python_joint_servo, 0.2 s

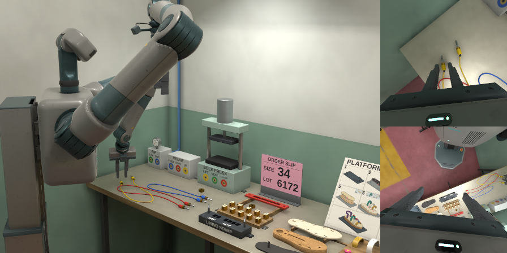R joints 137 25 -83 110 -40 98 -88, 357 -56 602, 0 0 -100, 0 100 0, 128. L joints 111 31 144 127 -12 -32 64, 275 632 53, -1 38 -93, 100 2 0, 29. Torso joints 760. Base. Camera 82 -1548 832, 24 94 -23, 97 -25 0
right.servo_j([2.389, 0.429, -1.446, 1.920, -0.704, 1.707, -1.538])
right.gripper.move(0.128)
left.servo_j([1.935, 0.542, 2.509, 2.209, -0.207, -0.555, 1.122])
left.gripper.move(0.029)
torso.move(0.760)
base.move(0.000, 0.000, 0.000)

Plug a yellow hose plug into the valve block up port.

right.servo_j([2.389, 0.429, -1.447, 1.919, -0.704, 1.707, -1.539])
left.servo_j([1.894, 0.550, 2.538, 2.183, -0.188, -0.557, 1.131])
